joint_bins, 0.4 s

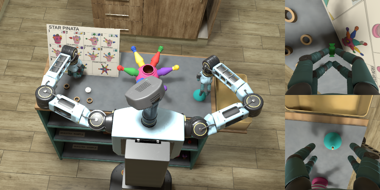R joints 127 69 -124 115 -79 86 36, 425 -306 985, 0 0 -100, -100 -8 0, 84, tips 19 -50 131, 19 50 131, -19 49 131, -19 -50 131. L joints 113 75 -117 93 -82 79 -11, 483 422 947, 9 -7 -99, 88 -46 11, 11, tips 19 13 130, 19 -15 131, -19 -7 129, -19 6 129. Torso joints 677. Base. Camera -635 45 2566, 53 -1 -85, 5 -100 4

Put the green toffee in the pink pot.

128 128 128 128 128 128 128 191 128 128 128 128 128 128 128 128 128 128 128 128 147 103 139 129 160 155 156 0 128 128 128 128 128 128 128 128 128 128 128 128 128 128 128 128
